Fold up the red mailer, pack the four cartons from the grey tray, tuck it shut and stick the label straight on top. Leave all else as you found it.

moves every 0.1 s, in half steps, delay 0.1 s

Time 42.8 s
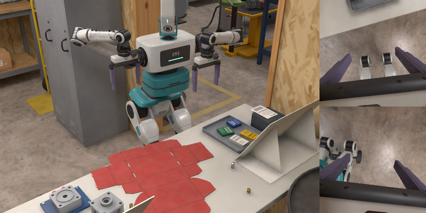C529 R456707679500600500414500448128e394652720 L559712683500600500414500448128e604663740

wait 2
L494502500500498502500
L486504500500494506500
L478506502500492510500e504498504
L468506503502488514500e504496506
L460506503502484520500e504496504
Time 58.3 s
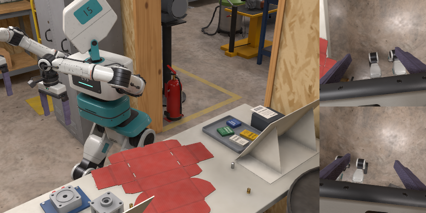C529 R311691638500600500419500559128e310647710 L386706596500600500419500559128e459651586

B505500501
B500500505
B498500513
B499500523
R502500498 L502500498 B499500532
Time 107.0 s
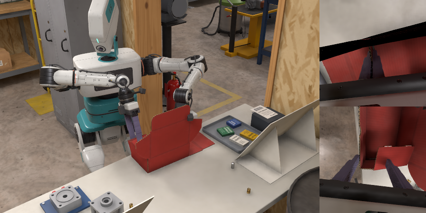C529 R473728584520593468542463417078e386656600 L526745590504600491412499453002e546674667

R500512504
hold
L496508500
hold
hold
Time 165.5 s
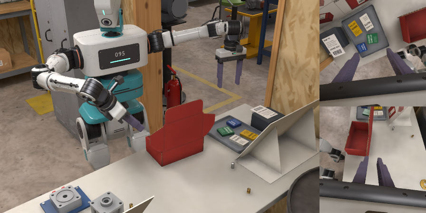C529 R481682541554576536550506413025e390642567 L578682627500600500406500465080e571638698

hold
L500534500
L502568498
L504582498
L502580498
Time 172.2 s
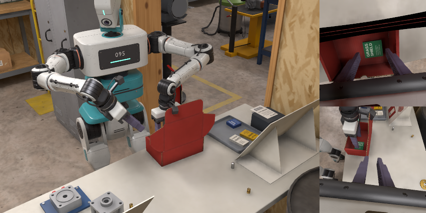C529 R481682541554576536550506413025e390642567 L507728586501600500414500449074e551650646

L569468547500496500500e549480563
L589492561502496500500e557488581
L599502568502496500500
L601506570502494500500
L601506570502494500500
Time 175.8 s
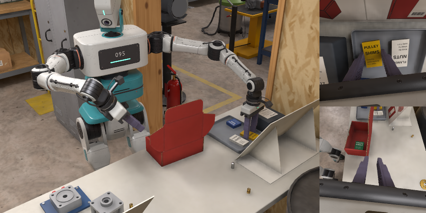C529 R481682541554576536550506413025e390642567 L606745617500600500430500429047e571660682

hold
L500496500
L500476500
L498452500
L494438498e504470508
L488434496e500468504
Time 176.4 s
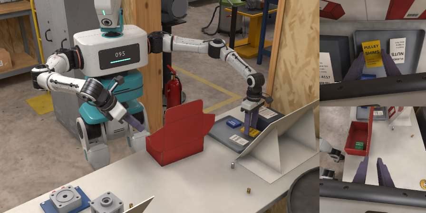C529 R481682541554576536550506413025e390642567 L606738617500600500430500429047e571658683

L484430496502500500500e500468508
L484434496e500474504
L490458498e500486500
Le500496498
L500500500
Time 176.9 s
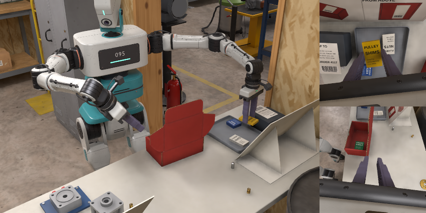C529 R481682541554576536550506413025e390642567 L602723616500600500430500429047e571651685

hold
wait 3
L500502502
hold
hold
hold
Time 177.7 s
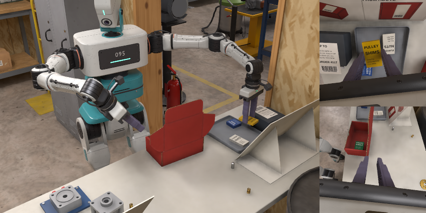C529 R481682541554576536550506413025e390642567 L602723617500600500430500429047e571651685

L446498505500506500500
L394494510500514500500
L376492514500516500500e505490544
L374492512500514502500
L376496506500514504500
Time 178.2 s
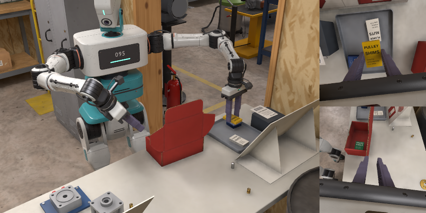C529 R481682541554576536550506413025e390642567 L580722619501600500423501436047e573650693

L380494496502514504500
L382496482502512502500
L387498466500510500500e491488444
L391500448500508502500e483486422
L395502436500506502500e475490410
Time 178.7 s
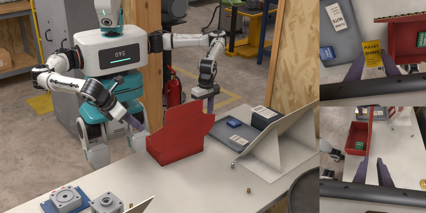C529 R481682541554577536550506413025e390642567 L548721614501600500416501445047e572648687

L401506432500506502500
L411510435498506500500
L435534453498504500500
L460562471
L484580488
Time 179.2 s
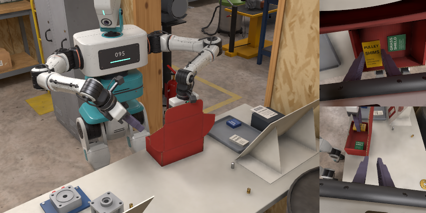C529 R481682541554577536550506413025e390642567 L525727598501600501414501449047e563649663

L498584496e496534492
L500570500e496526494
L502548500500502500510
L502524502
hold
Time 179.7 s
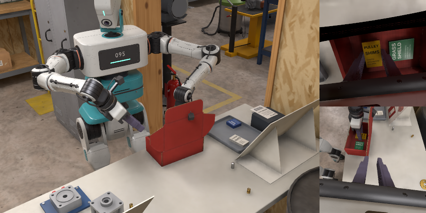C529 R481682541554576536550506413025e390642567 L524745597500600501414500450047e561657659

hold
L500492500
L500452500
L500408500
L504392502
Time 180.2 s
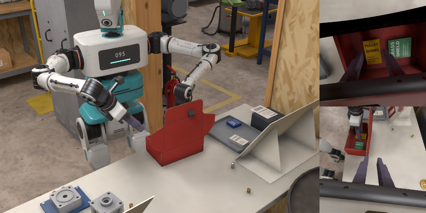C529 R481682541554576536550506413025e390642567 L524738597500600500414500450057e561656659

L512402508500504500500e508452518
L536434527500512500500e519466540
L563468547502522500500e531486564
L583494561502530500500e535502581
L591504563500532500500e533506591
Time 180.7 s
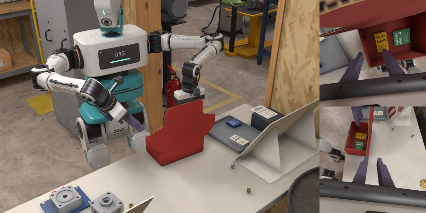C529 R481682541554576536550506413025e390642567 L534719604500600500408500461057e566646669

L591506555500534500500
L587504543502538500536
L586506527502544500500
L586504511502550498500
L588502493500558498500
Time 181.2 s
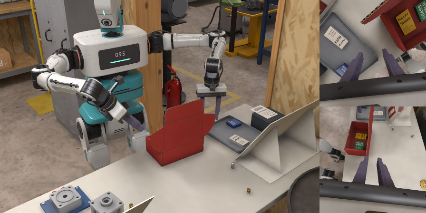C529 R481682541554576536550505413025e390642567 L559721616499600500400499498059e572649690

L588502479500564498500
L584502471500566498500e494494472
L581502465500566498500
L579504463500562498500
L571514467500556498500
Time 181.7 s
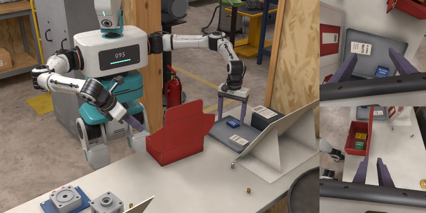C529 R481682541554576536550505413025e390643567 L583721610499600500417499555093e571650685

L546536479498538498500
L520552488498518498500
L506538494
L502514496498502498500
hold
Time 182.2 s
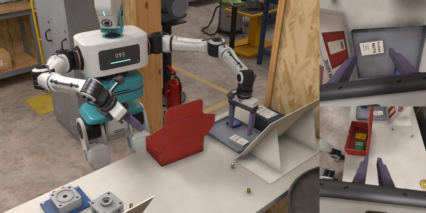C529 R481682541554577536550506413025e390643567 L591730606499600500432499574093e570654677

hold
L500526498500500500497
L500552496500502500497
L500556496
L500544498
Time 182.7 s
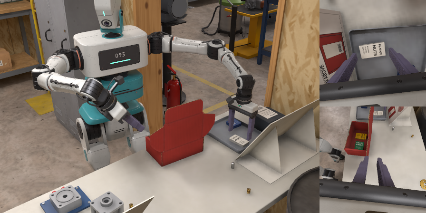C529 R481682541554576536550506413025e390643567 L591737606500600500433500575090e569657676

L500534500
L500530500
L500518500
hold
hold
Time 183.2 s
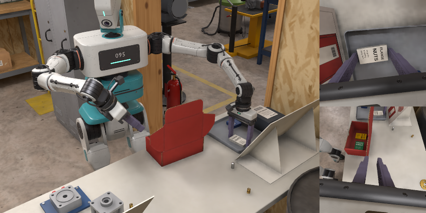C529 R481682541554576536550506413025e390643567 L591745605500600500433500575090e569661675

L500500500500500500479
hold
hold
hold
L500496500
L498476500
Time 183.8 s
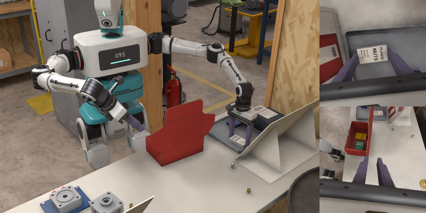C529 R481682541554576536550506413025e390643567 L591745605500600500433500575081e569661675

L498452500
L494438500e504470506
Re500500500 L488434498e502466504
L484430498
L484434498
